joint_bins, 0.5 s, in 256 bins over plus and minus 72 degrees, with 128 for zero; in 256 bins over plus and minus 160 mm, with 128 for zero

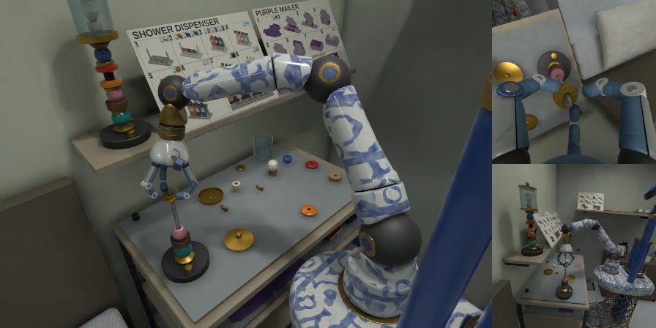R joints 22 38 69 85 -19 70 2, 493 256 269, -6 32 -95, 75 64 17, 39, tips 0 -31 133, 18 11 129, -25 15 133. Torso joints 550. Base. Camera -98 485 734, 65 -54 -54, -66 -75 -5

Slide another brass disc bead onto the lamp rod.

92 128 106 121 99 146 151 42 128 128 128 128 128 128 128 128 128 128 128 128 128
